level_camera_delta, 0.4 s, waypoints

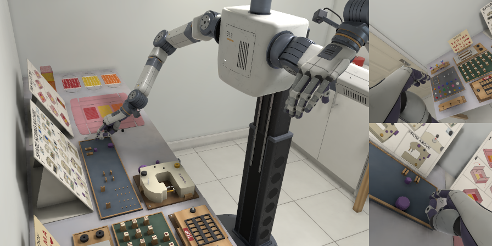R -311 846 1388, -16 99 -5, -94 -17 -28, 0, tips 33 78 94, 29 110 121, 5 41 64, -10 38 59, -22 37 54. L 290 324 707, 0 100 0, 85 0 53, 96, tips 15 12 123, 21 -106 124, 4 -106 125, -13 -107 122, -28 -104 102. Base. Camera 859, 2 48 88, 100 -4 0

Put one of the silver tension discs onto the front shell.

R454467506522486487500t500500500i500500500m500500500r500500500l500500500 L500500500 B500500500
